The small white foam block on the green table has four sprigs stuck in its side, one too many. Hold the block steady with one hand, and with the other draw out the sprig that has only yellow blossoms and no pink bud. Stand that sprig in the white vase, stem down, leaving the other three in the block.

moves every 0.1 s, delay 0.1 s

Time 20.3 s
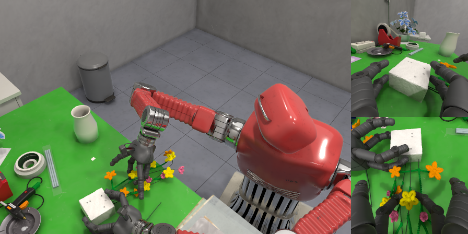C543 R458711394462584461437507577126t518407637i518589639m482515647r482486647e462696489 L437710367414514549549492587087t518552646i518448646m482447647r482553646e570703331

hold
Lm500502500r500498501
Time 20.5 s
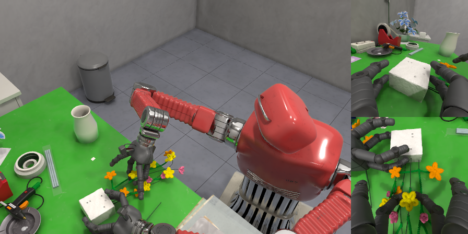C543 R458711394462584461437507577126t518406637i518589639m482515647r482486646e462696489 L437710367414514549549492587087t518552646i518448646m482447647r482553646e570703331

hold
R500498501r500500501
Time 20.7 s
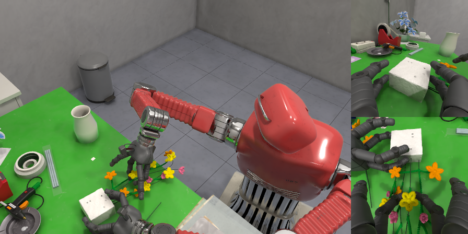C543 R458711394462584461437507577126t518406636i518589639m482515647r482486646e462696489 L437710367414514549549492587087t518552646i518448646m482447647r482553647e570703331

R500497501r500499501
Lm500502500r500497500
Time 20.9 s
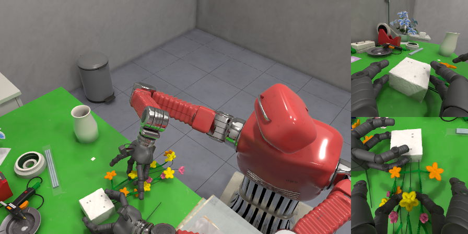C543 R458711394462584461437507577126t518406636i518589639m482515647r482485647e462696489 L437710367414514549549492587087t518552646i518448646m482447647r482553647e570703331

hold
hold
Rm500487495r500512496 Lm500502500
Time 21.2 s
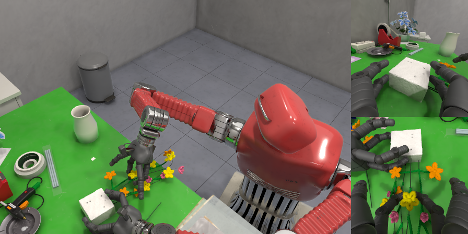C543 R458710394462584461437507577126t518406636i518589639m482515647r482485647e462696489 L437710367414514549549492587087t518552646i518448646m482447647r482552647e570703331

hold
Rm500488495r500512496
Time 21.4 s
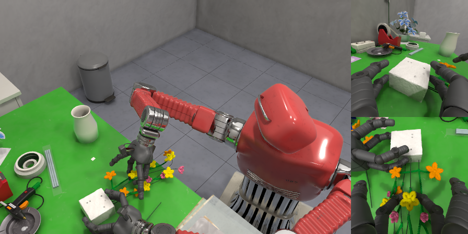C543 R458710394462584461437507577126t518406636i518589639m482508645r482492645e462696489 L437710367414514549549491587087t518552646i518448646m482447646r482552647e570703331

Rm500488494r500511495
Rr500512494
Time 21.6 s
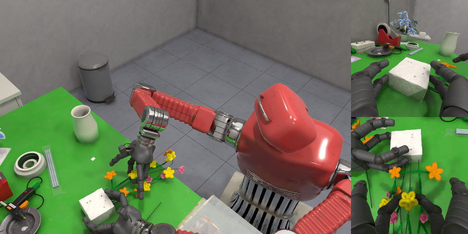C543 R458710394462584461437507577126t518406636i518589639m482507644r482493645e462696489 L437710367414514549549491587088t518552646i518448646m482448646r482552647e570703331

Rm500488494r500512494 Lm500503500
hold
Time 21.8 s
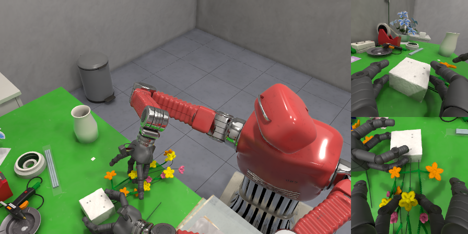C543 R458710394462584461437507577126t518406636i518589639m482507644r482493644e462696489 L437710367414514549549491587088t518552646i518448646m482448646r482552647e570703331

Rr500512494
Rm500488494 Lr500497500
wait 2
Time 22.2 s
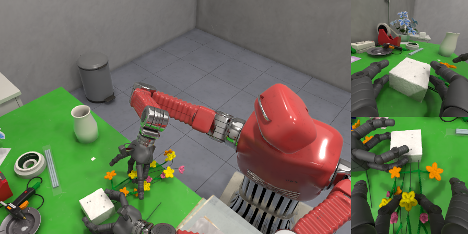C543 R458710394462584461437507577126t518406636i518589639m482507644r482493644e462696489 L437710367414514549549491587088t518552646i518448646m482448646r482552647e570703331

R504495502502500498500
R506493504504500495500
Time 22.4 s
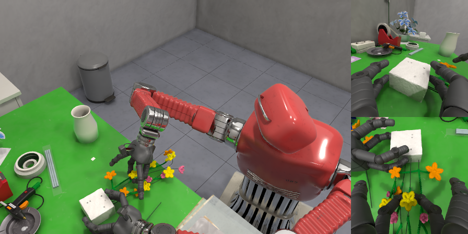C543 R458710394462584462437507577126t518406636i518589639m482507644r482493644e462695489 L437710367414514549549491587088t518552646i518448646m482449646r482553646e570703331

R508491505504500494500
R508490506504500494500 Lm500501500
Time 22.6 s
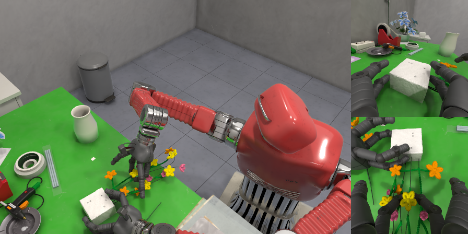C543 R460709395466587464437507577126t518406636i518589639m482506644r482493644e462694488 L437710367414514550549491587088t518552646i518448646m482449646r482553646e570703331

R509489507505500494500
R510489507505500494500
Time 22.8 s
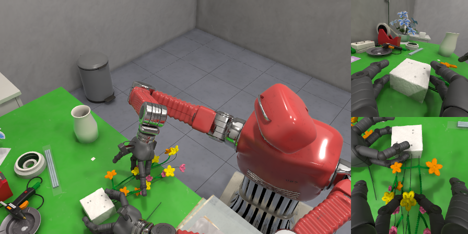C543 R461707396470590467437507578126t518406636i518589639m482506644r482493644e461692486 L437710367414514550549491587088t518552646i518448646m482449646r482553646e570703331

R512487508505500494500 Lm500500501
R513486509505500494500
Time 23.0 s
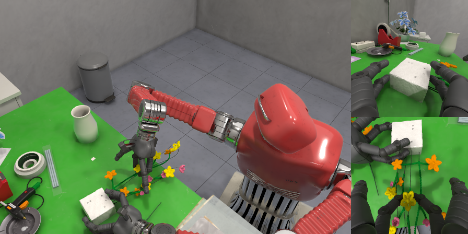C543 R464705398474592470438507578126t518406636i518589639m482506644r482493644e461690485 L437710367414514549549491587088t518552646i518448646m482449646r482553646e570703331

R512487508504500494500
R510489507504500495500 Lm500501500r500497500
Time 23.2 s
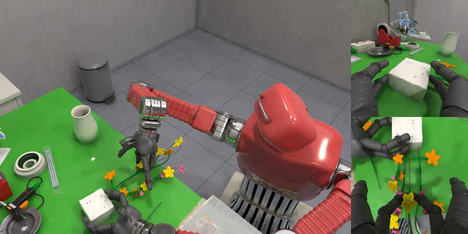C543 R466702400478594473438508578126t518406636i518589639m482506644r482493644e460688484 L437710367414514549549492587088t518552646i518448646m482448647r482552646e570703331

R506493504
Lr500497501
